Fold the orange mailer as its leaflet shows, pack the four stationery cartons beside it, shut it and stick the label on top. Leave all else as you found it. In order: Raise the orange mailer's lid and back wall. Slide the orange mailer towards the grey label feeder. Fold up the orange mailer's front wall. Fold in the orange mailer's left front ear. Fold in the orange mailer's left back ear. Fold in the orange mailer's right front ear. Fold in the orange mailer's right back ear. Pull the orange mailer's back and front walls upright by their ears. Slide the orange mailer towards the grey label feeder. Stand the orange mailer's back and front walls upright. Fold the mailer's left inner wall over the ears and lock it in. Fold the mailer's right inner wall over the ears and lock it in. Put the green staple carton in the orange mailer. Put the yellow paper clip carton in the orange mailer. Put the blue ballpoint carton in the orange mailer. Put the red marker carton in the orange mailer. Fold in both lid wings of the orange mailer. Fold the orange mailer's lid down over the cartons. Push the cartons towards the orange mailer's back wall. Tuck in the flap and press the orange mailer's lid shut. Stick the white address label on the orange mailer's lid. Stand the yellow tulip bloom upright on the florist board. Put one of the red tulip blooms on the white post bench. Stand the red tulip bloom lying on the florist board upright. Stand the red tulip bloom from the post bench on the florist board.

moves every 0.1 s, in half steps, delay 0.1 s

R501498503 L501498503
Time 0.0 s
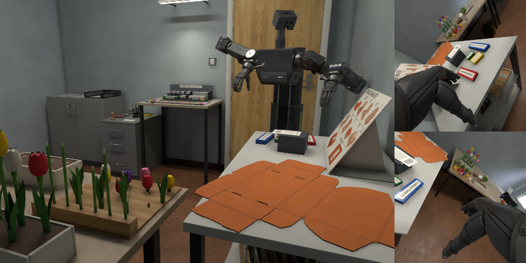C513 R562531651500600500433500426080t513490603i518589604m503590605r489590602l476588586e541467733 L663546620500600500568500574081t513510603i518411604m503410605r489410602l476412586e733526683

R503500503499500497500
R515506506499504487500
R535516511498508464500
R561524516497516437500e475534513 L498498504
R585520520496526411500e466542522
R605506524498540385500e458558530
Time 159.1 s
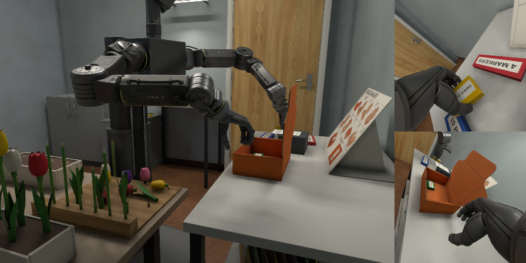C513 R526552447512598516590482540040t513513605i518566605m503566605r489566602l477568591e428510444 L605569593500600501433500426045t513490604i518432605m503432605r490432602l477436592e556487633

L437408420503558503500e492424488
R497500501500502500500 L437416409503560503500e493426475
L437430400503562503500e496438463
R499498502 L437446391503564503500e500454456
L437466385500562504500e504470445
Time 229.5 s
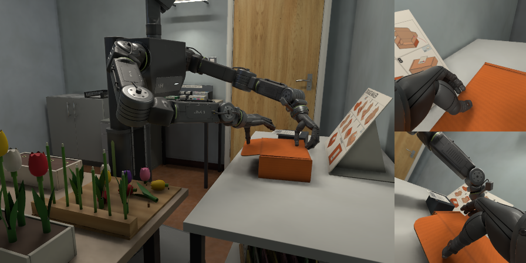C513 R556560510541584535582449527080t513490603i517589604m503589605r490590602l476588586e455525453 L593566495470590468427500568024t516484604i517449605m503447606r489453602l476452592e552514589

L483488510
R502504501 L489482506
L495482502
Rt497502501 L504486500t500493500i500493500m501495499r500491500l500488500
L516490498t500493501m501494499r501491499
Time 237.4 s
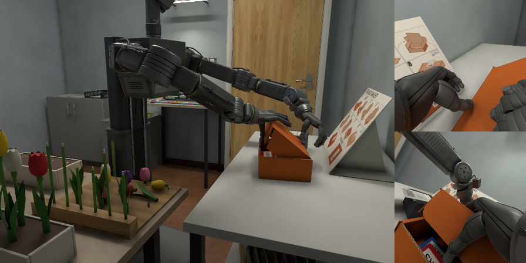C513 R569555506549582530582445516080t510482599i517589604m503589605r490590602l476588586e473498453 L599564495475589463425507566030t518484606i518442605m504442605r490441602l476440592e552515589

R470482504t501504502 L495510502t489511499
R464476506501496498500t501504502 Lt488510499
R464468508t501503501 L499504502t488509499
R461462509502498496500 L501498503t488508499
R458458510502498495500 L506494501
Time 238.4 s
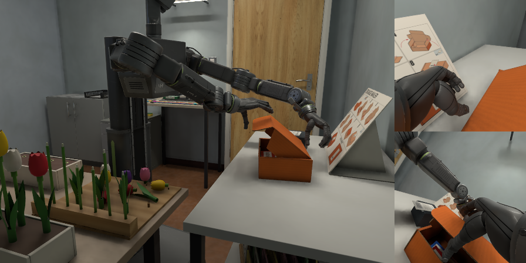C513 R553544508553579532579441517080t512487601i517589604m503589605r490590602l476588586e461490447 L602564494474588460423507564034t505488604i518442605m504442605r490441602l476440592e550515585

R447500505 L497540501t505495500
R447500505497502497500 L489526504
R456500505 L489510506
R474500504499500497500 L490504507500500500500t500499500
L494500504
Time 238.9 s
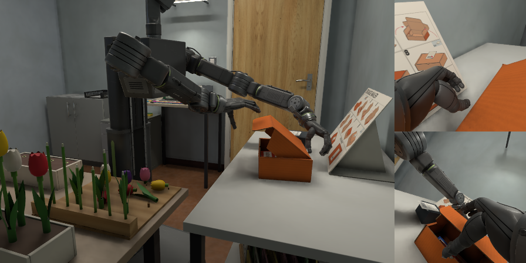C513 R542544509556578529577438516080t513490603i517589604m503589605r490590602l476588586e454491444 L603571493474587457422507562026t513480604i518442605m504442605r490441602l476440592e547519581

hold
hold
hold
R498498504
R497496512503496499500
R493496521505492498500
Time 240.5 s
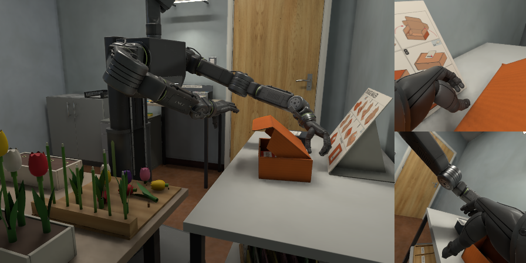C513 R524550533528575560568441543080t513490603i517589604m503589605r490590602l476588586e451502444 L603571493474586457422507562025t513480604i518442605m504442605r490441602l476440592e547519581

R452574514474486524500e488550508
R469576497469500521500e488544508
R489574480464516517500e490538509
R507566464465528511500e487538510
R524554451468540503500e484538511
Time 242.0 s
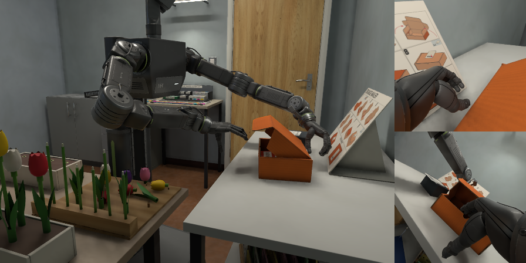C513 R532567508552585507585448502080t513490603i517589604m503589605r490590602l476588586e440525450 L603571493474586457422507562025t513480604i518442605m504442605r490441602l476440592e547519581

hold
hold
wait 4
R497498503
hold
hold
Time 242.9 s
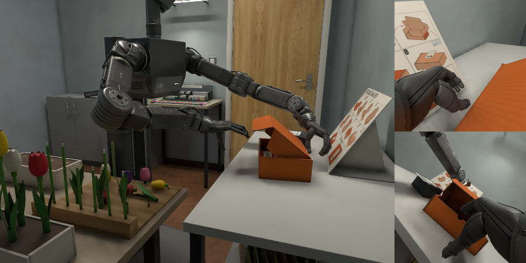C513 R533566506556583505583444498080t513490603i517589604m503589605r490590602l476588586e439526450 L603571493474586457422507562025t513480604i518442605m504442605r490441602l476440592e547519581

hold
R529506493500500496500
R558514486499502493500
R574520485499504493500
R570522485499506497500
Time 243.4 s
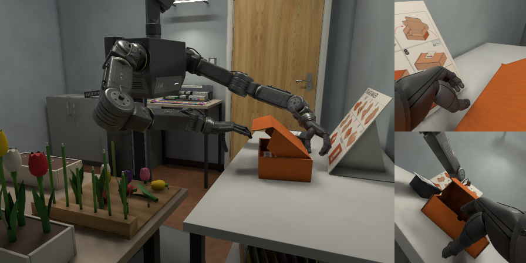C513 R538567505558582505582443497080t513490603i517589604m503589605r490590602l476588586e441528451 L603571493474586457422507562025t513480604i518442605m504442605r490441602l476440592e547519581

R557522490499506506500e553504514
R544520493502506516500
R529518498502506529500
R520514500502506540500
R510512502500504546500
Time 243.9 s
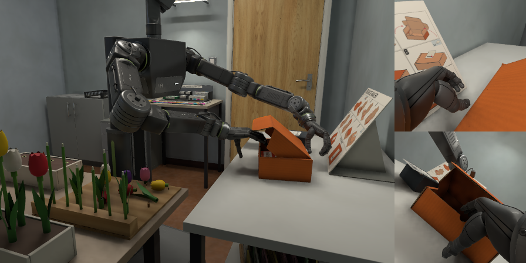C513 R550572503551586504586449493080t513490603i517589604m503589605r490590602l476588586e452528454 L603571493474586457422507562025t513480604i518442605m504442605r490441602l476440592e547519581

R504510502500504546500
R499510502499502537500
R497512501500500524500
R497514501501500513500
R497512501501500507500
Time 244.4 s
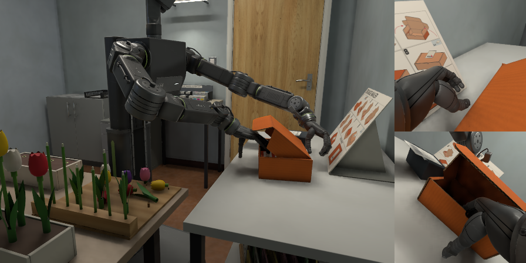C513 R551576503524597503597476491080t513490603i517589604m503589605r490590602l476588586e462521454 L603571493474586457422507562025t513480604i518442605m504442605r490441602l476440592e547519581

hold
hold
R499502502
Rm500501500
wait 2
R504502500
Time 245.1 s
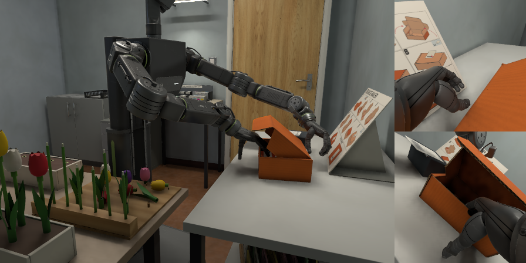C513 R550577503522598503597479491080t513490603i518589604m503590605r490590602l476588586e463520454 L603571493474586457422507562025t513480604i518442605m504442605r490441602l476440592e547519581

R513502499
R523502497
R528502495499500497500e522496510
R534504493500500496500m500499500
R536504494499500493500
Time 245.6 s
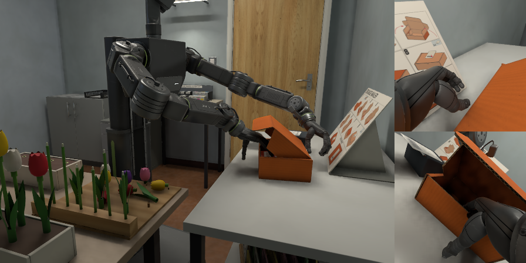C513 R554578502523597503597478491080t513490603i517589604m503591605r490590602l476588586e465520455 L603571493474586457422507562025t513480604i518442605m504442605r490441602l476440592e547519581

R531504494
R524502495500500496500
R514492498m500499501
R504482500
R499482502
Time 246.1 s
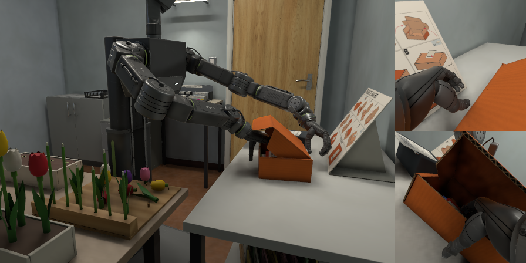C513 R560577501526597503596474491080t513490603i517589604m503590605r490590602l476588586e468521457 L603571493474586457422507562025t513480604i518442605m504442605r490441602l476440592e547519581

R497488501
hold
hold
hold
R472494505500500509500
R449492511501500518500
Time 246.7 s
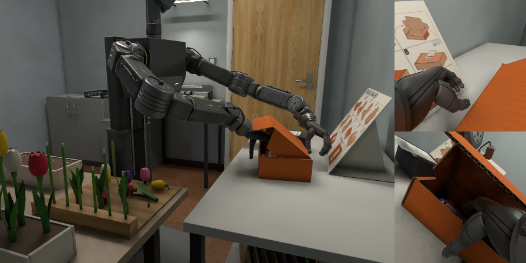C513 R560576501526597503596474491080t513490603i517589604m503589606r490590602l476588586e468520457 L603571493474586457422507562025t513480604i518442605m504442605r490441602l476440592e547519581

R448492510501500518500
R464498506501500513500
R481508505e501494498
R492518503e504500502
R497516501
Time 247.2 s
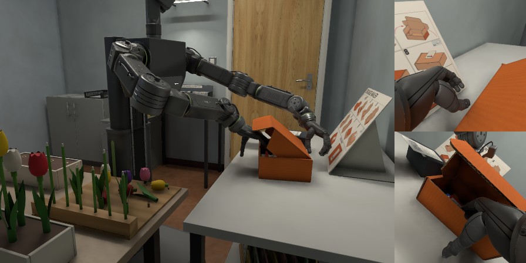C513 R552575502516599504598484491080t513490603i517589604m503589606r490590602l476588586e466517454 L603571493474586457422507562025t513480604i518442605m504442605r490441602l476440592e547519581

hold
R507506499501500498500
R514506498499500497500
R521506496500500496500
R524506495500500496500
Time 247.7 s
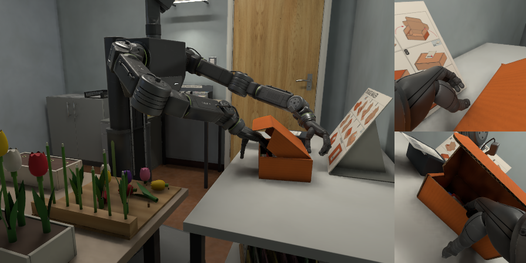C513 R553577502518598503598483491080t513490603i517589604m504590605r490590602l476588586e466518455 L603571493474586457422507562025t513480604i518442605m504442605r490441602l476440592e547519581

R524506495500500496500
R523506497
R523506497500500496500
R523508497
R516506498
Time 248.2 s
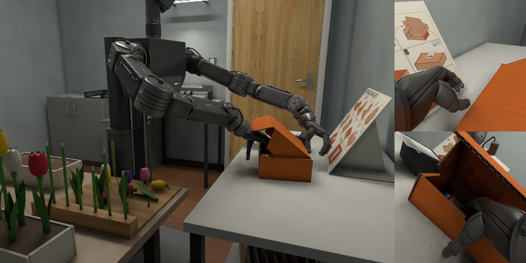C513 R558577501522598503597478491080t513490603i517589604m504590605r490590602l476588586e468519456 L603571493474586457422507562025t513480604i518442605m504442605r490441602l476440592e547519581

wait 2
R500504500
Rm499498501
R500502500500500500500t500508502i500497501m499496501r500497500l500498501
R497494501500500496500t500510501i500492501m500491500r500492500l500494503
R493486497499500493500i500488501m500487500r500489500l500492504
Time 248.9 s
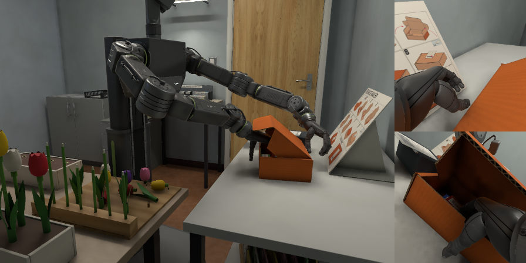C513 R560578501524597503597476491080t513491604i517588605m503590605r490589602l476588586e469520457 L603571493474586457422507562025t513480604i518442605m504442605r490441602l476440592e547519581

R480484480501502498500t500505500i500493500m500488500r500490500l500495503
R466484463500504509500t500504500i500497500m500495500r500496500
R459488449502506516500t500504500m500499500r500497500l501496502e474458469
R458492447502506521500t500510500i500496500m500499500e479458473
R470498458503506519500t500502500i500501500l500498501e487466481
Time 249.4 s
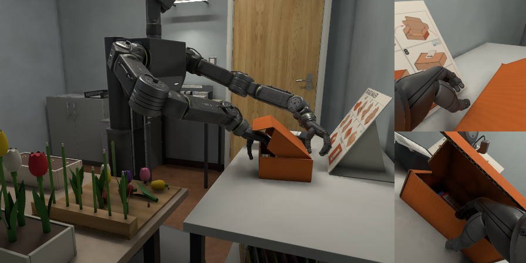C513 R557575496523597502597477490064t513501604i517578606m503578605r490578603l476580590e464517453 L603571493474586457422507562025t513480604i518442605m504442605r490441602l476440592e548519581

R480506476504506517500t500499500i500499500m500498500
R491514490502504516500
R496518498502502516500
R499514502501500513500
R499506502
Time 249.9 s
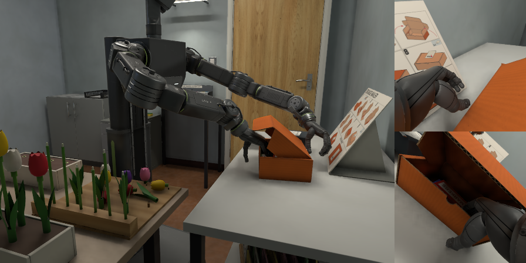C513 R551577489509600504599492485059t513504604i517576606m503576605r490576602l477578591e463513451 L603571493474586457422507562025t513480604i518442605m504442605r490441602l476440592e547519581

hold
hold
hold
R499502502
R498506504497500501500
R498510504495500502500
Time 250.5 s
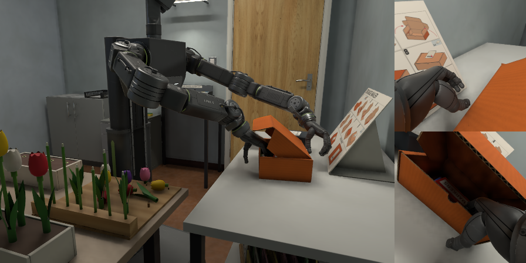C513 R551578489506600504599495486059t513504604i517576606m503576605r490576602l477578591e465512452 L603571493474586457422507562025t513480604i518442605m504442605r490441602l476440592e547519581

R498512504494500504500
hold
hold
R504512500500500500500m500499501
R509512500501500498500
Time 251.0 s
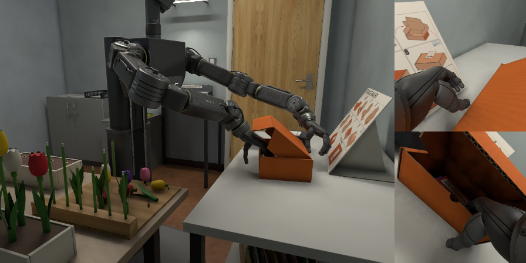C513 R551579489506600501599494486060t513504604i517576606m503576605r490576602l477578591e465513452 L603571493474586457422507562025t513480604i518442605m504442605r490441602l476440592e547519581

R512514499500500496500m500499501
R514514498500500496500
R514512498499500493500
R513508499499500493500m500503501
R513508499499500493500m500506501
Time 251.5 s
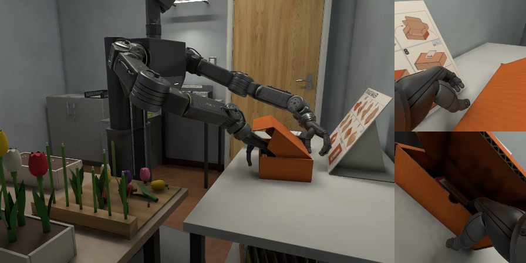C513 R554580489512599500598488486057t513503604i517576606m503571604r490576602l477578591e466515453 L603571493474586457422507562025t513480604i518442605m504442605r490441602l476440592e547519581

R513508499499500493500
R510508498500500496500m500507502
Rm500507502
R500506500m500508502
hold
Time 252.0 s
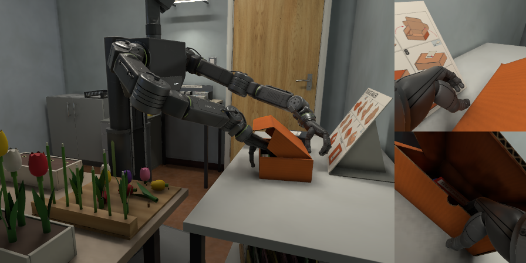C513 R557580488516599499598484486060t513503604i517576606m503576605r490576602l477578591e466517454 L603571493474586457422507562025t513480604i518442605m504442605r490441602l476440592e547519581

hold
hold
Rm500500501
Rm500499500
R497502501m500498500
R498494499500500500500m500497500
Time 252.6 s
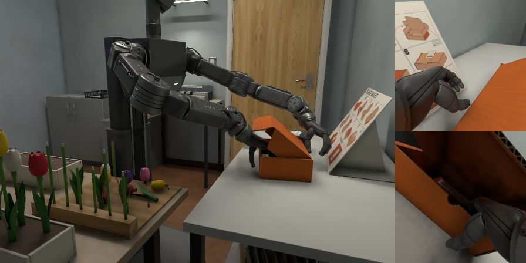C513 R557581488516599499598484486062t513503604i517576606m503580606r490576602l477578591e466517454 L603571493474586457422507562025t513480604i518442605m504442605r490441602l476440592e547519581

R493484501m500496500
R483478514501500503500m500496500
R472478534502500510500
R479484558503500512500e526488509
R493490580501500512500e544496524
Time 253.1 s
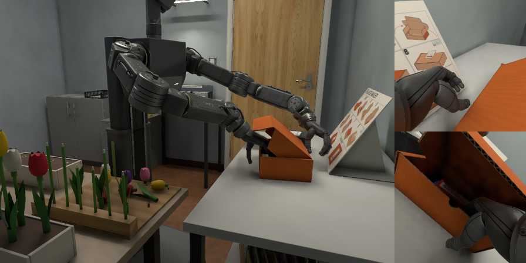C513 R554578491514599500598486486060t513503604i517576606m503576606r490576602l477578591e465516453 L603571493474586457422507562025t513480604i518442605m504442605r490441602l476440592e548519581

R508496600500500509500e561508540
R515498609501500507500e567516551
R513500593501500507500e557518549
R510504568e542510538
R505512539500500504500e527508527
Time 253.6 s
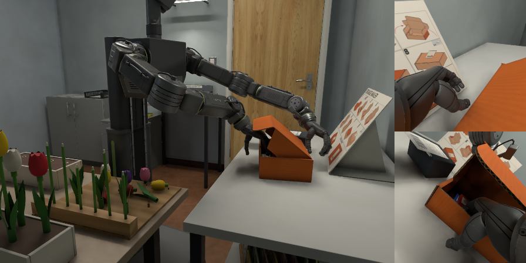C513 R556577512507600501599493485060t513503604i517576606m503576606r490576602l477578591e476517461 L603571493474586457422507562025t513480604i518442605m504442605r490441602l476440592e548519581

R502518521499500506500
R500514511
R500508504501500503500
R504504502501500498500
R509504500501498494500
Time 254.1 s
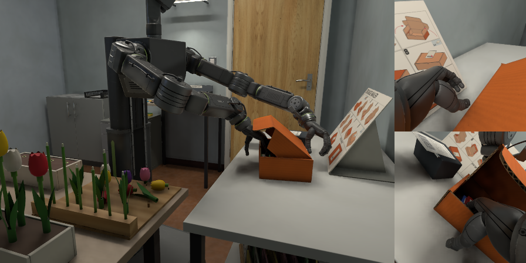C513 R556580515504600501599496485059t513503604i517576606m503575605r490576602l477578591e480518465 L603571493474586457422507562025t513480604i518442605m504442605r490441602l476440592e547519581

R512504499500498491500
R514504498498500490500
R514504498498500490500m500503500
R515506496498500490500
R515506496500500489500
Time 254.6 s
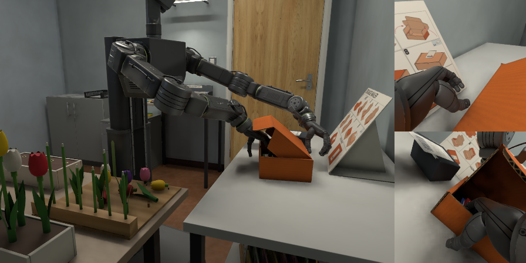C513 R560580515511599500598490486059t513503604i517576606m503575605r490576602l477578591e480520466 L603571493474586457422507562025t513480604i518442605m504442605r490441602l476440592e547519581

R512504497500500491500
Rm500503501
R505502498499500497500
R501502498
hold
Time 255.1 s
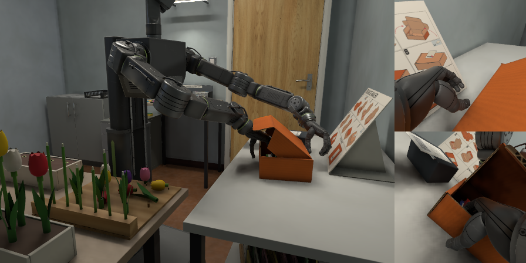C513 R562581515516599499598484486060t513503604i517576606m503576605r490576602l477578591e480522466 L603571493474586457422507562025t513480604i518442605m504442605r490441602l476440592e547519581

hold
R488490497501500492500t500494500i500506500m500508500r500506500l500505498
R478478495502498486500t500488500i500510500m500515500r500511500l500507497
R468468488502494475500t500487498i500509499m500514499r500511500l500509495
R462464481502492466500t500492499i500507499m500506500r500508499
R458462475501490457500
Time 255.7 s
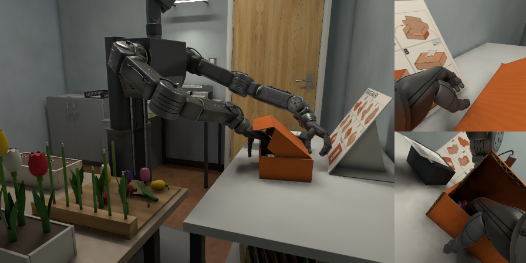C513 R560578514523597500596477487080t513493604i517585605m503590605r490586603l477584588e475522463 L603571493474586457422507562025t513480604i518442605m504442605r490441602l476440592e547519581

R455464474500490454500e415520460
R450466480500488456500m500499500r500501500e417516466
R441468489501488463500
R420468502502486477500
R403468512504484491500
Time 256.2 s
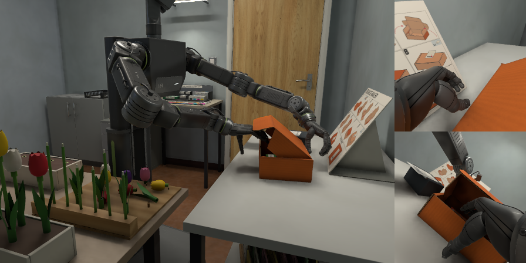C513 R550570509552585504585448494080t513490603i518589604m503590605r490590602l477585587e458526455 L603571493474586457422507562025t513480604i518442605m504442605r490441602l476440592e547519581

R408458516505482502500
R425444517506480507500
R451420511508480512500e477424464
R476402509508478517500 L497498503
R510396507506478520500 L496498505
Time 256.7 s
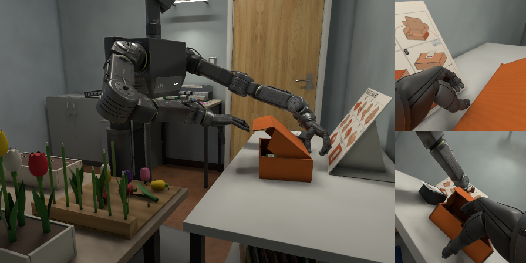C513 R533559512551585514585448503080t513490603i518589604m503590605r490590602l477585587e444519447 L603571493474586457422507562025t513480604i518442605m504442605r490441602l476440592e547519581

R539404506505480519500
R559432500504486515500 L494498504
R569462491504490511500 L494498504
R573484484504492506500e551458509
R573492482502492505500
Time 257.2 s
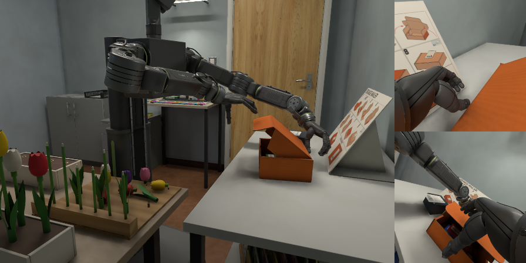C513 R541542512538590523590459513080t513490603i518589604m503590605r490590602l477585587e452501444 L602571493474586457422507562025t513480604i518442605m504442605r490441602l476440592e548519582

R573494482502492505500
R569494482502494505500
R547496488
R522496494
R504498500500500500500
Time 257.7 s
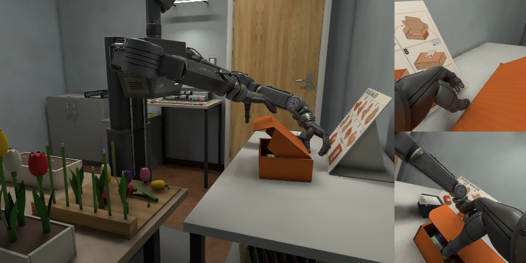C513 R556541508532591527591462517080t513490603i517589604m503590605r490590602l477585587e463493447 L602571493474586457422507562025t513480604i518442605m504442605r490441602l476440592e548519583

hold
hold
R503506499
R508514497
R512514497
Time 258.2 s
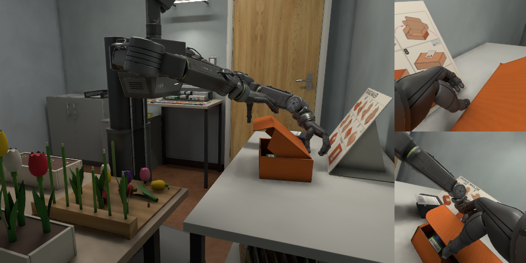C513 R557541508532591527591462517080t513490603i517589604m503590605r490590602l477585587e464492448 L602571493474586457422507562025t513480604i518442605m504442605r490441602l476440592e548519583

R514510498
R513510499501498498500
R511514500500498496500
R511520500501496494500
R512524499501496492500
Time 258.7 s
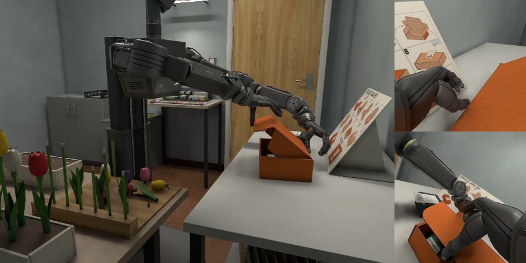C513 R560545507533590528591462518080t514488603i518589604m503590605r490590602l477585587e466494449 L602571493474586457422507562025t512479604i518442605m504442605r490441602l476440592e548519583

R514526498502496490500t499503501
R514528498502496490500t498503501
R516526498503498488500t498504501
R519526497501500487500 Lt501502500
R521524496502500486500t497504501
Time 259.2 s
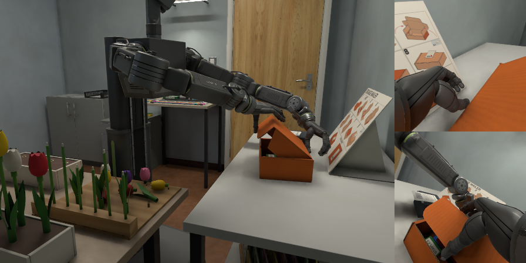C513 R564550506538588530587456520080t514488603i517589604m503590605r490590602l477585587e466502450 L602571493474586457422507562024t512479604i518442605m504442605r490441602l476440592e548519583

R522520494502500486500
R522516494504500486500t497504501 Lt501502501
R522512494503500488500
R515508496 Lt501502501
hold
